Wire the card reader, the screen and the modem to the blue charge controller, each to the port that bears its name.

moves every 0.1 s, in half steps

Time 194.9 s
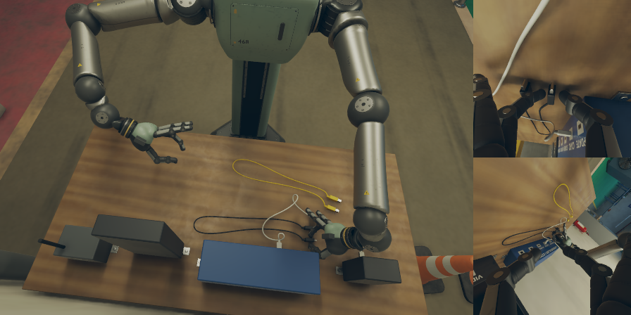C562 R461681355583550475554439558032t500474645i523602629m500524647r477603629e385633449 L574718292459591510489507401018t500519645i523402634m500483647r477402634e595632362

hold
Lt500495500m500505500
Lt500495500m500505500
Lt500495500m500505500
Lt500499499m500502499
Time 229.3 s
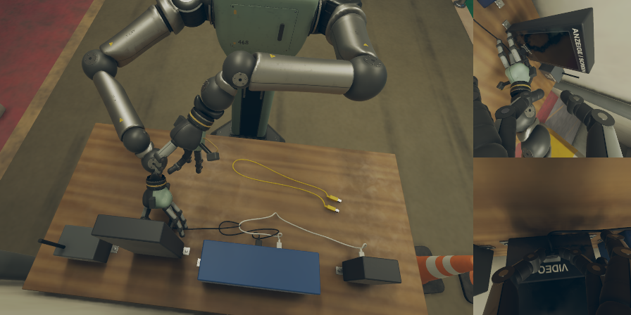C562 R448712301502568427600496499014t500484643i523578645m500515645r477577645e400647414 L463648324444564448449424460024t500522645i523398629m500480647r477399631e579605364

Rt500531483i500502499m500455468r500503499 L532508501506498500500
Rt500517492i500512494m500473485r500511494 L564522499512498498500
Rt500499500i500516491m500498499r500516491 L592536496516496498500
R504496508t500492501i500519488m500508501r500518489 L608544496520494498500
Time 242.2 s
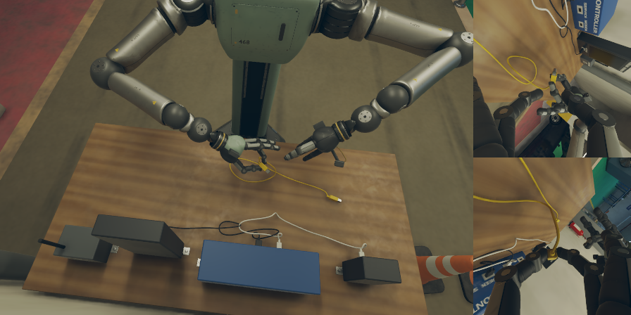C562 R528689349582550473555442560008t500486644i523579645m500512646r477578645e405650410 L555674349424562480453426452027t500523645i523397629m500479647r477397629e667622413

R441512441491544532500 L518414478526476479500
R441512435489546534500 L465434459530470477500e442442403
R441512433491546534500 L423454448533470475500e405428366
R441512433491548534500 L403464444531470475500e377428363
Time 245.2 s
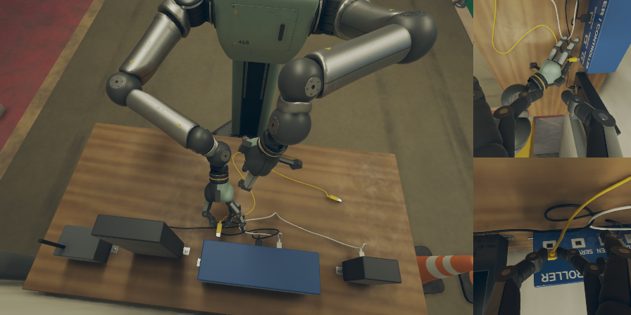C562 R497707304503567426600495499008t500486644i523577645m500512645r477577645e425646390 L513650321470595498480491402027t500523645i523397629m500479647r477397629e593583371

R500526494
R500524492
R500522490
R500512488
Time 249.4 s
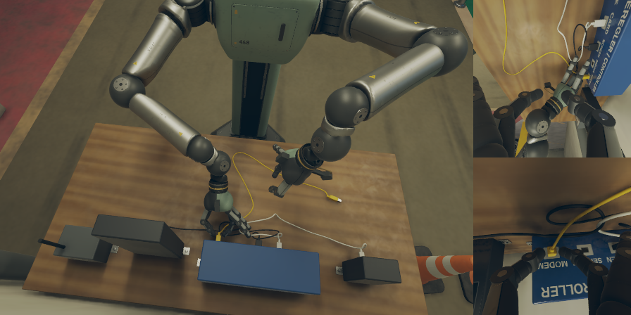C562 R496710300502568426600496499023t500479645i523599633m500519646r477597634e427646388 L538665323466594503475494403027t500523645i523397629m500479647r477397629e616592372

R486450572502490492500t500496501m500504501 L600562512504506502500
R470446587506482486500t500499500 L600562512504506502500e564532521
R450450589508472478500t500501500i500502498m500499500 L598562510504506504500e559530523
R438456585509464472500 L598560510504506504500
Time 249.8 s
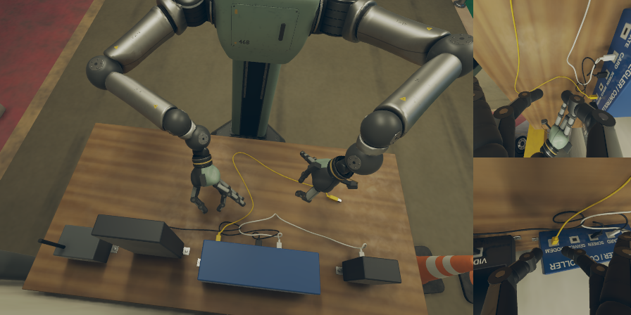C562 R488699318522569431598483514028t500477645i523598634m500522647r477602629e409642402 L561679325464593507471496404027t500523645i523397629m500479647r477397629e632600377

R434458587511458468500m500499500 L598560510504506502500
R436456587509458466500i500502498 L600560510504506502500
R436458585509458468500 L600562508504506504500
R434458585509456468500 L602564508504506504500
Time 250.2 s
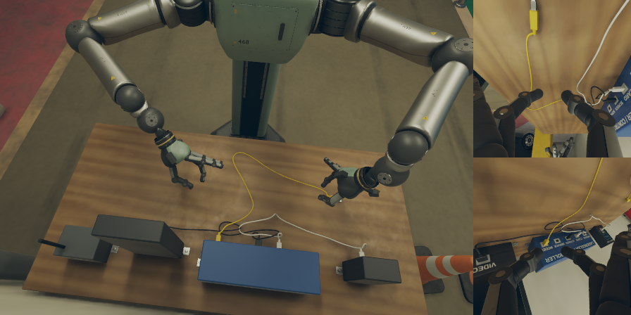C562 R475690337557564448582460541027t500477645i523595635m500521647r477603629e389634431 L583693327462592512466498406027t500523645i523397629m500479647r477397629e643607383

R436458583509458466500i500504497 L600562508504506502500
R436458581509458468500 L598560508504504502500
R447466567507466474500 L580550508502504502500e508514506
R463476549508476480500i500504496 L556534505
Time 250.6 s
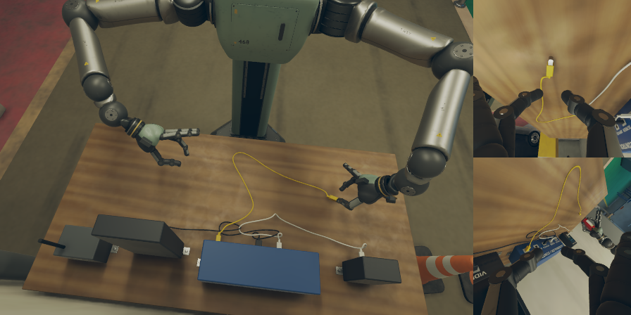C562 R463682354580552471559442556026t500477645i523599633m500521647r477603629e384629448 L602705328460590516463500407027t500523645i523397629m500479647r477397629e648612386

R481488526504486488500i500504496 L530516503500502500500
hold
hold
R500498502
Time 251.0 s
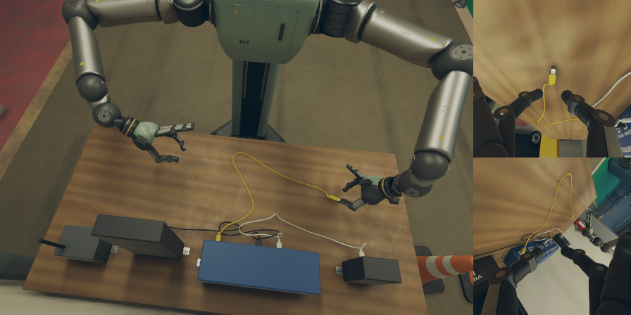C562 R462681356583550474554439558026t500477645i523599633m500521647r477603629e384628449 L604707328461590516462500407027t500523645i523397629m500479647r477397629e648612386

hold
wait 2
L498498500
hold
hold
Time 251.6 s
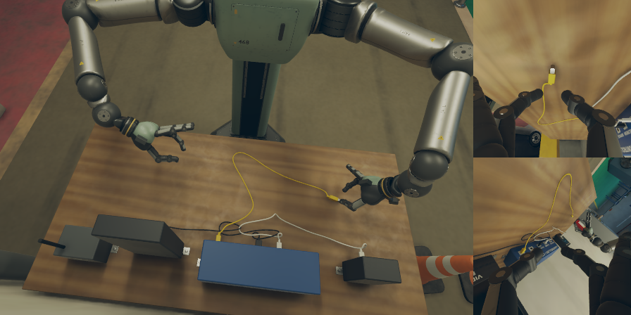C562 R461681356583550474554439558026t500477645i523599633m500521647r477603629e384628449 L604706328461591516462500407027t500523645i523397629m500479647r477397629e648612386

hold
R500498502 L498508504
L496518506
L492528508
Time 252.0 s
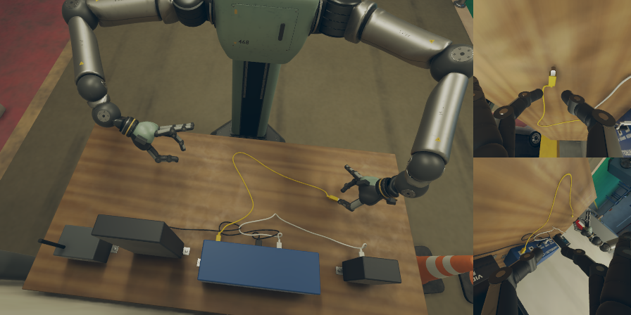C562 R461681356583550474554439558026t500477645i523599633m500521647r477603629e384628449 L603709329461591516462500407027t500523645i523397629m500479647r477397629e648613386

L492532506
L492536506
L494534504
L498528504
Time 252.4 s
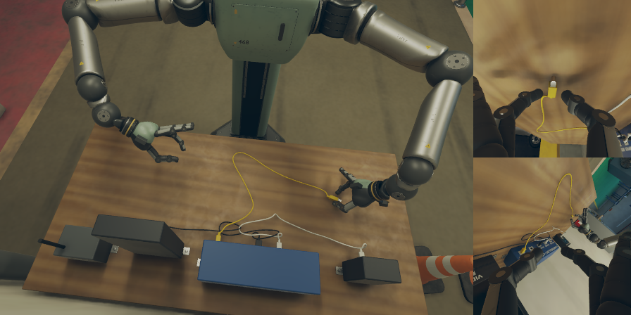C562 R461681355583550474554439558026t500477645i523599633m500521647r477603629e384628449 L602717329461591516462500407027t500523645i523397629m500479647r477397629e647617385

L500520502
L500510502
hold
hold
Lt500496500m500504500
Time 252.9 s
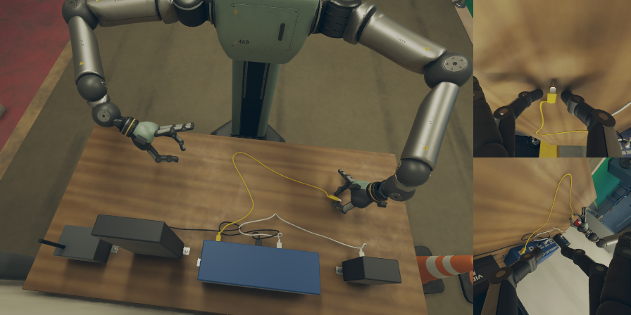C562 R461681356583550474554439558026t500477645i523599633m500521647r477603629e384628449 L602719329461591516462500407026t500523645i523397629m500479647r477397629e647619385

Lt500495500m500505500
Lt500495500m500505500
Lt500494500m500505500
Lt500494500m500505500
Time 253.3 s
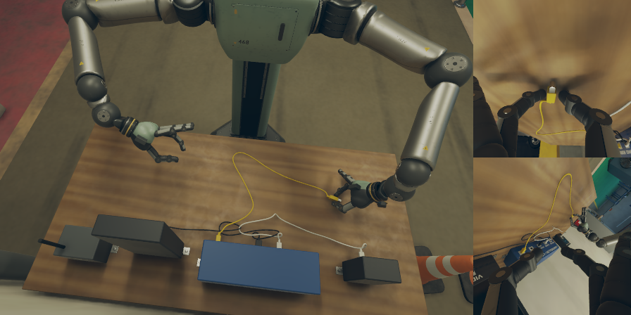C562 R461681355583550474554439558026t500477645i523599633m500521647r477603629e384628449 L602719329461591516462500407016t500518645i523397629m500484647r477397629e647619385

Lt500494500m500505500
Lt500494500m500505500
Lt500498499m500502499
Lt500485493i500502502m500522489r500502501
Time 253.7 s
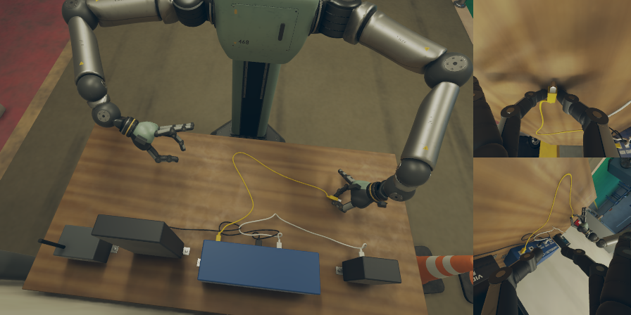C562 R461681356583550474554439558026t500477645i523599633m500521647r477603629e384628449 L602719329461591516462500407011t500515646i523397629m500487647r477398629e647619385

Lt500473484i500505504m500540473r500504504
Lt500464476i500508506m500549459r500506505
Lt500467479i500507505m500546463r500506505
R510498502 L500484502t500473485i500506505m500541472r500506505
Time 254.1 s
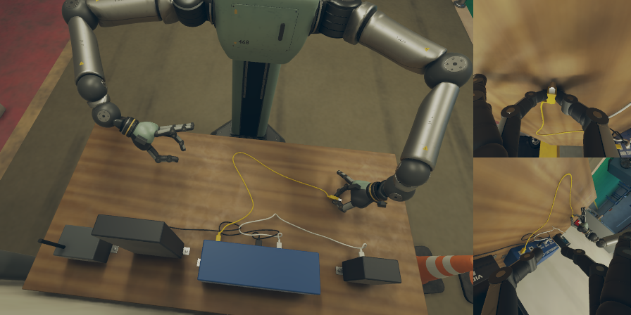C562 R462681355583550474554439558026t500477645i523599633m500521647r477603629e384628449 L602719330461591516462500407007t500512644i523405635m500488646r477404635e647619385

R526500503500498500500 L500456502t500479489i500507504m500534479r500506505
R546500503500496500500 L484432504496502502500t500485493i500507504m500527486r500507505
R560500503500496500500 L458424515488508508500i500507504r500507505
R568500503500496500500e507506464 L432436523478512514500i500507504r500504503
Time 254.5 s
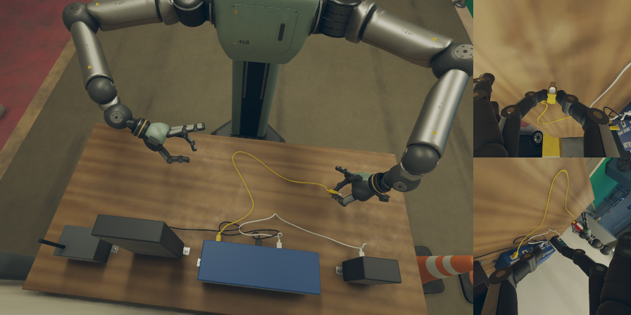C562 R472682356584550477553439559026t500477645i523599633m500521647r477603629e385630446 L595705331458590512459492409008t500513644i523413640m500488646r477411640e650614389

R570500503500496500500 L411456528472514519500i500507504m500526486r500503502
R568498503500496500500 L401470530468516521500t500480491i500507504m500531482r500501500
R568502503500496500500 L397474532468518523500t500482492i500507503m500529484e519508524
R570500503500494500500 L395472532468518523500t500479489m500534479r500498499
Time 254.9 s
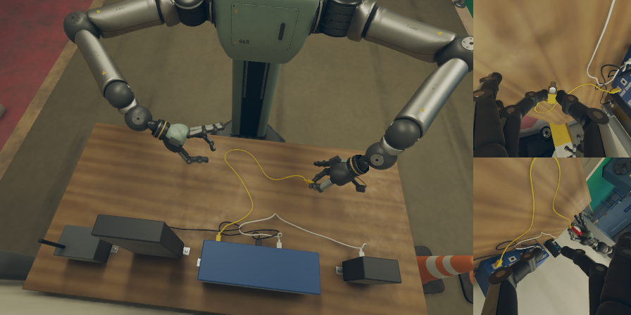C562 R487682356584550480551439561026t500477645i523599633m500521647r477603629e387632437 L573699337445584498451466420008t500513644i523421645m500488646r477416643e657615396

R570500501 L395472532468518523500t500475487i500503501m500538475
R568500499500498500500 L395474530466518523500t500472484m500542470
R568502497498498500500 L395474530466518523500t500469481m500545465
R566504493498498500500 L399476530468516523500t500466478m500548459
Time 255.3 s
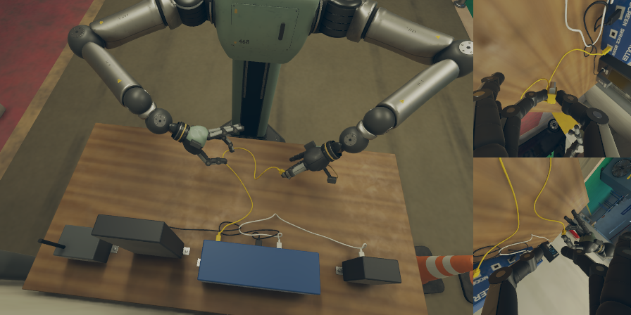C562 R503683355585550482549439562026t500477645i523599633m500521647r477603629e391636427 L549693343432572487449440439007t500513644i523423645m500488646r477413641e658618397

R566504489 L399476530468516523500e484514478
R560504489 L409478528472516521500
R546504491e523510462 L428482522478512516500t500467479
R528502497e514504478 L454488515486506510500
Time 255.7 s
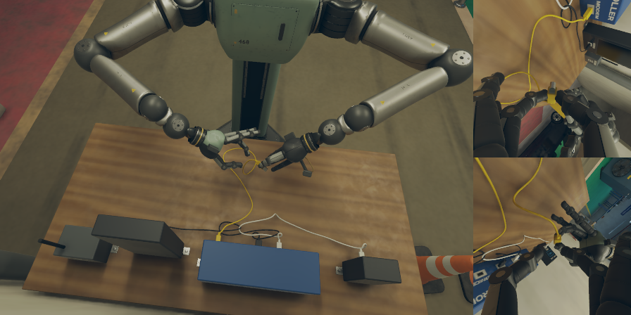C562 R514684352585550482549439563026t500477645i523599633m500521647r477603629e397640417 L531689348421559482452424456006t500512644i523423645m500488646r477413641e654621392

Re506500490 L482494508t500469481m500547463
R502498504 L498498504498502502500t500474485i500503501m500541471r500501500
R500498502 Lt500479490i500506502m500535479r500502501
Lt500485493i500504502m500527485
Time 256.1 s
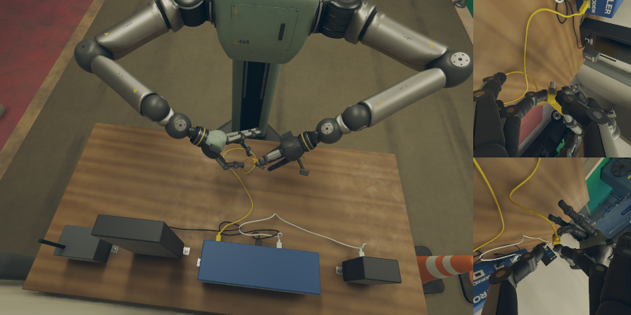C562 R515684352585550482549439563026t500477645i523599633m500521647r477603629e397640416 L530688349420558482453422458007t500513644i523426646m500488646r477417644e653622391

Lt500485494i500500501m500527486r500497498
Li500497499r500495497
hold
hold
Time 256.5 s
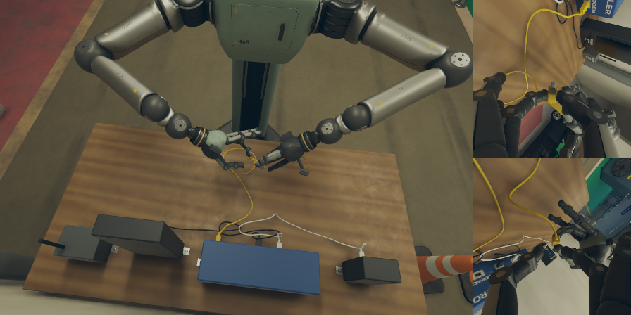C562 R515684352585550482549439563026t500477645i523599633m500521647r477603629e397640416 L530688348420558482453422458008t500514645i523425646m500488646r477415643e653622391

B500497500
Lt500483492i500498499m500526486r500497498 B500486500
B500472499
R490500502500500498500 B499458499
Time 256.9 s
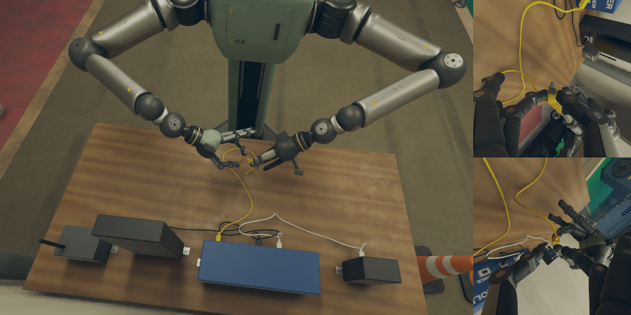C562 R508684353585550482549440563026t500477645i523599633m500521647r477603629e391640417 L523688349420557482453422458008t500514644i523423645m500488646r477414642e647622392

B499449498
B499443498
B500441498
B500444498
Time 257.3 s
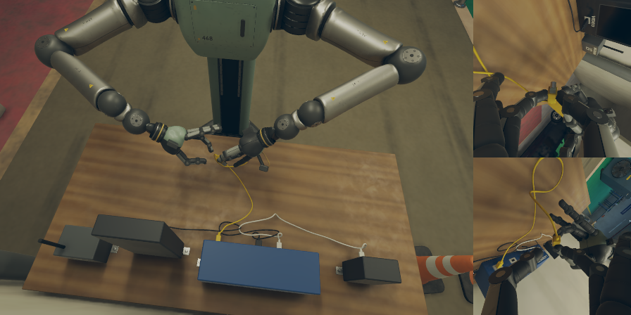C562 R480684356585549481549439562026t500477645i523599633m500521647r477603629e367640420 L496688352420558483453422459008t500514644i523423645m500488646r477414642e623622394

B499452498
R504498502 B499461499
B500474500
B500488500
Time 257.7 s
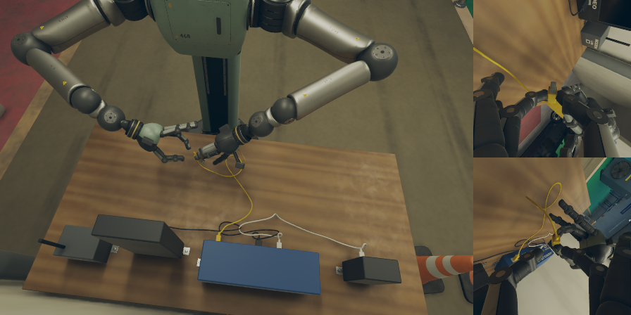C562 R464684358585549481549439562026t500477645i523599633m500521647r477603629e349640423 L480688354421558483452423459008t500514644i523423645m500488646r477414642e605622396

hold
L508500500
hold
hold
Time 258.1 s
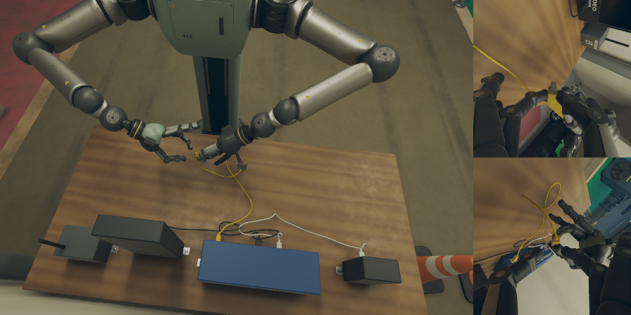C562 R466684358585550481550439562026t500477645i523599633m500521647r477603629e349640423 L482688354420558483453422459008t500514644i523423645m500488646r477414642e605622396

hold
hold
hold
hold
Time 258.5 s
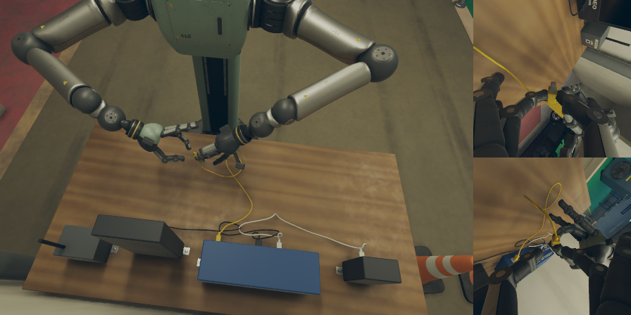C562 R465684358585550481549439562026t500477645i523599633m500521647r477603629e348640423 L481688354420558483452422459008t500514644i523423645m500488646r477414642e604622395

R508502504
R514504506502500498500
R520508505502502496500
R524510503502502494500
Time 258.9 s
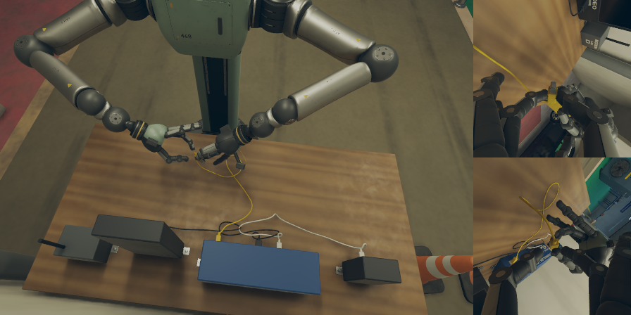C562 R469685358586548481549437561026t500477645i523599633m500521647r477603629e350641422 L481688354420558483452422459008t500514644i523423645m500488646r477414642e605622396

R528512503
R526512501
R520508499
R514506500
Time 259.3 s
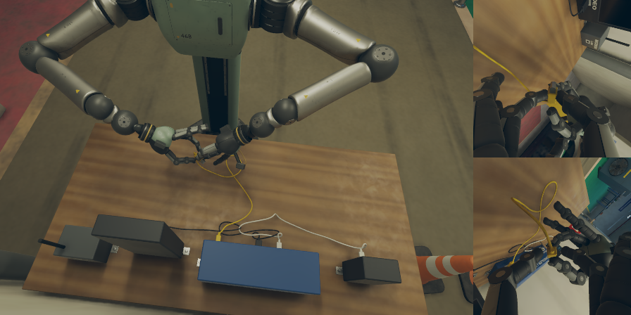C562 R474688358586547481548436561026t500477645i523599633m500521647r477603629e352644419 L481688354420558483453422459008t500514644i523423645m500488646r477414642e605622396

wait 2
R500498502
hold
Rt500502500m500498500
Rt500505500m500494500
Rt500505500
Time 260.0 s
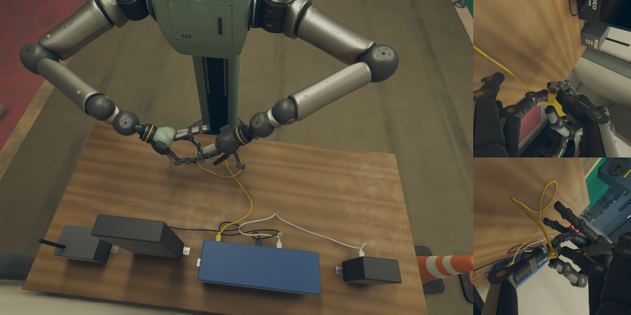C562 R474688358586547481548437561023t500479645i523599633m500519647r477603629e353645418 L481688354420558483453422459008t500514644i523423645m500488646r477414642e605622396

Rt500505500m500494500
Rt500505500m500494500
Rt500505500
Rt500504498i500504497m500493497r500499501
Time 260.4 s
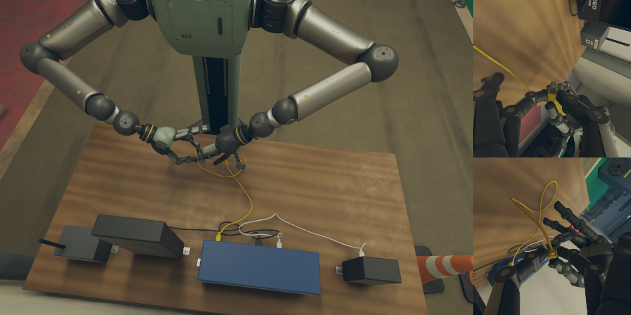C562 R474688358586547481548437561013t500484645i523599633m500514647r477603629e353645418 L481688354420558483453422459008t500514644i523423645m500488646r477414642e605622396

Rt500512494i500501499m500480490r500496504
Rt500520490i500497502m500470482r500494505
Rt500519491i500493505m500471484r500494505
Rt500521490i500494505m500468481r500494505
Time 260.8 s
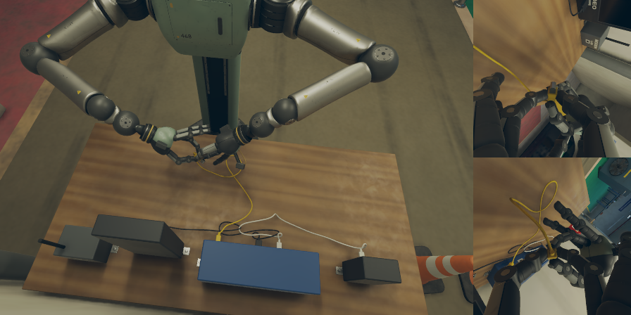C562 R475688358586547481548437561009t500485644i523597634m500512646r477597634e353645418 L481688354420558483453422459008t500514644i523423645m500488646r477414642e605622395

Rt500523488i500493505m500466479r500494505
Rt500524488i500493504m500465478r500493505
Ri500493504
Rt500523488i500493504
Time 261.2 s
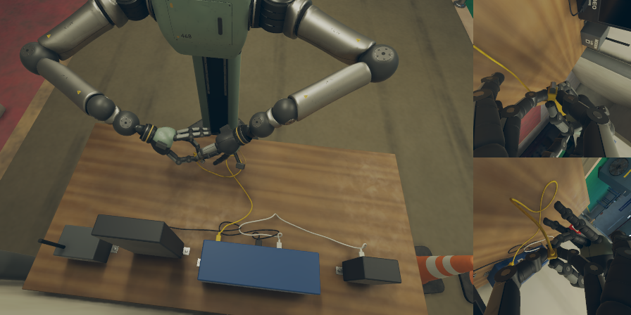C562 R475688358586547481548437561008t500486644i523588640m500512646r477590639e353645418 L481688354420558483453422459008t500514644i523423645m500488646r477414642e605622395

Ri500493504r500495503
Ri500493504m500466479r500495503
hold
Ri500496502r500496502
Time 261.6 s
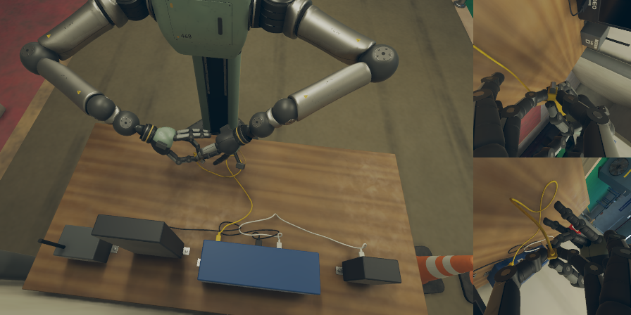C562 R475688358586547481548437561008t500486644i523581644m500512646r477585642e353645418 L481688354420558483453422459008t500514644i523423645m500488646r477414642e605622396

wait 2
Ri500498501r500497501 Lt500492497m500514494r500499499
Lt500499500m500501500r500499500
Ri500499500r500497501 Lt500501500m500499500
Rr500497501
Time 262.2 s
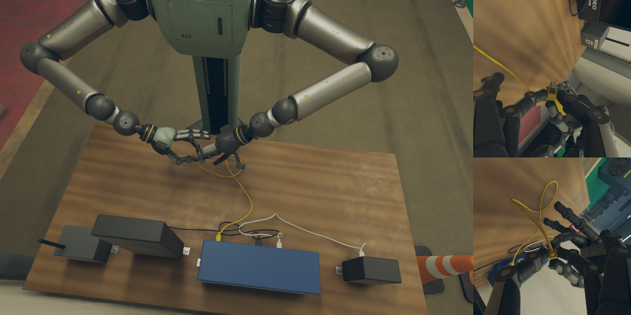C562 R474688358586547481548437561008t500486644i523578645m500512646r477580644e353645418 L481688354420558483453422459011t500515645i523423645m500487647r477415642e605622396

Lt500501499m500500499
Li500498499m500499499
R498498502 Lt500505500i500497499m500495500
Lt500508500i500486493m500492500r500491494
Lt500508500i500483491r500489492
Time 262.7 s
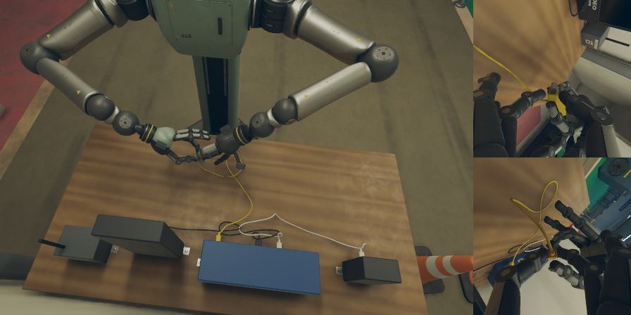C562 R474688358586547481548437561008t500486644i523578645m500512646r477578645e353645419 L481688354420558483453422459022t500521645i523415642m500481646r477410639e605622396

Lt500504500i500484490m500496500
Li500489492r500495496
Lr500495496
L512490506i500492493
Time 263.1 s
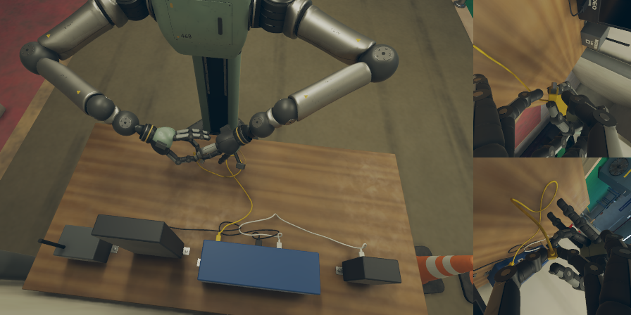C562 R474688358586547481548437561008t500486644i523578645m500512646r477578645e353645419 L481688354420558483452422459027t500523645i523403634m500479646r477404635e605622396

L534472509
R488498504500502502500 L556452512498500498500i500496496r500496497
R468500507498508504500 L572430512496502496500i500496497r500496496
R444502498496514510500 L566416506490502494500r500496496
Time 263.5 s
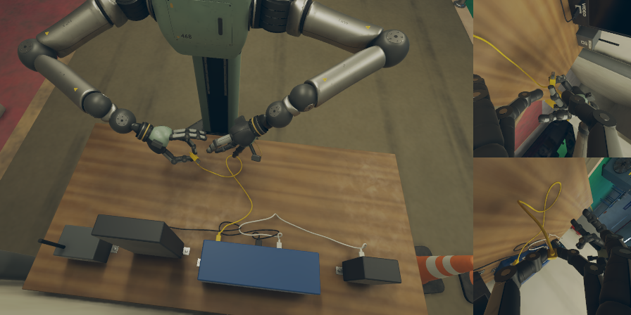C562 R470689358584549477552438559008t500486644i523578645m500512646r477578645e351644421 L494676355421559481451422461027t500523645i523400632m500479646r477400631e613619407

R425504482495522516500 L548408495484502493500i500497498
R413506467493528520500 L503422484484504491500i500497497
R409508461493530522500 L441456476484504491500i500499498e460460439
R409508459493530522500 L397484471486502490500i500499499e429460400
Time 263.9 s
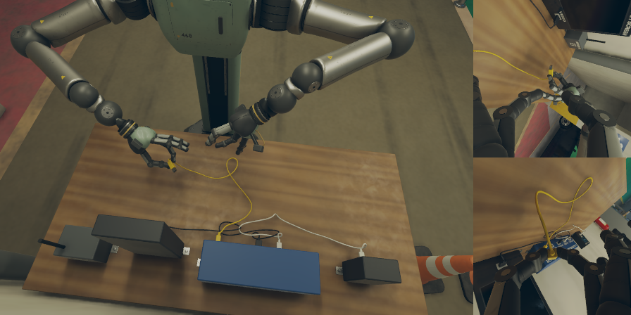C562 R451690351569559458572451549008t500486644i523578645m500512646r477578645e345639429 L490663351425561476445421471027t500523645i523398630m500479646r477397629e613613407

R409508461493528522500 L385496472488502492500e415466397
R411508465495528522500 L387500476486502494500e409472407
R415506465493530522500 L391500479486500494500
R415506465493530522500 L391500479486500494500
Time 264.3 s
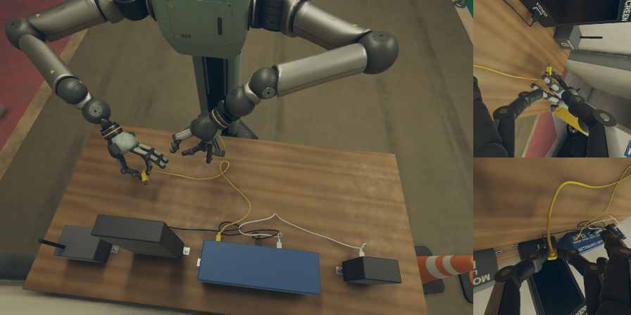C562 R431693341548566442588466533008t500486644i523578645m500512646r477578645e342636434 L465663345428563471441422480027t500523645i523397629m500479646r477397629e592606386

R415508465493528522500e496486504 L391500475488502494500
R415508463493528522500 L389500475488502494500
R415508461493530522500 L389500475486500494500e378486452
R417510463493530522500 L391500475486500494500e379484464
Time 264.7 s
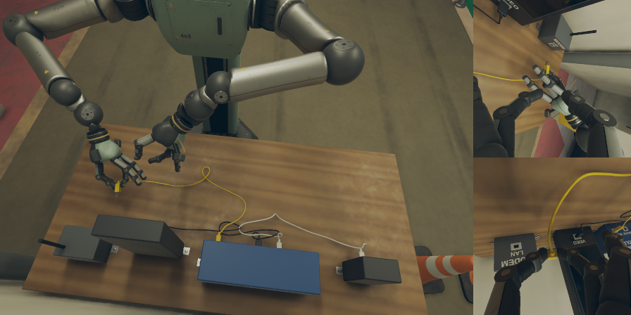C562 R411695332522569431597482514008t500486644i523578645m500512646r477578645e342634435 L440664339430563466437424488027t500523645i523397629m500479646r477397629e567603373

R417510463493528522500 L391500475486502494500
R429518454495524518500 L391500475488502492500
R450534442496518514500 L391500475488500492500
R470542439498510508500 L405498479488500494500
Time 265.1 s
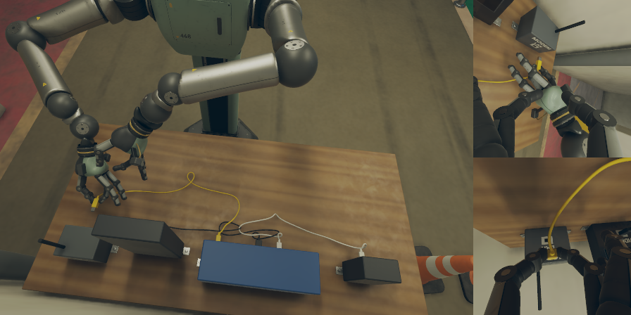C562 R396701320503568427600494499008t500486644i523578645m500512646r477578645e344636431 L415664333433564461432427496027t500523645i523397629m500479646r477397629e540601369

R488534450 L429500482490500496500
R499520470498500502500 L458498491
R504508490 L486496498
hold
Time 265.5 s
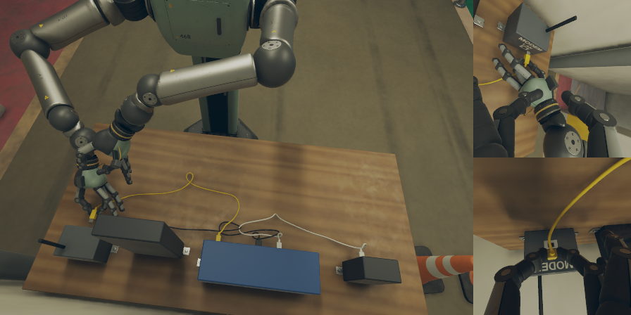C562 R395706314502568426600495498008t500486644i523578645m500512646r477578645e347640426 L407665331434563459431427498027t500523645i523397629m500479646r477397629e528601370

hold
hold
R502498502
hold
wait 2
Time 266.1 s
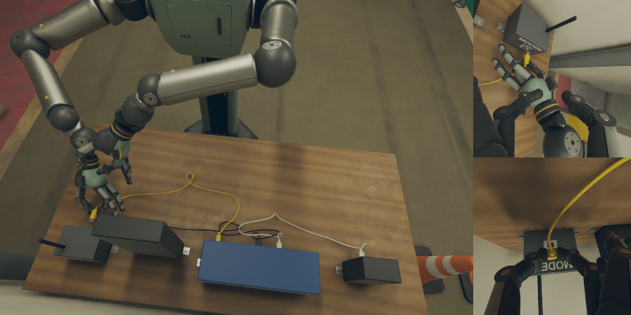C562 R395706314502567426600495498008t500486644i523578645m500512646r477578645e347640426 L407664331434563459431427498027t500523645i523397629m500479646r477397629e528601370

hold
hold
R504496502 L504498502
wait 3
R502504500t500531481m500455466
